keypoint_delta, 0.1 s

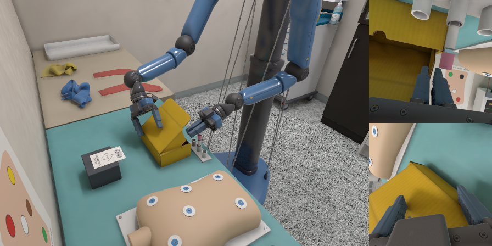R -141 608 800, 34 70 -62, -82 54 17, 94. L 27 593 763, -81 35 -47, 52 3 -86, 11. Base. Camera 706, 0 58 81, 100 0 0

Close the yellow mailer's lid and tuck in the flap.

R500500500500501500500501500 L504492512494502512506506495 B500500500
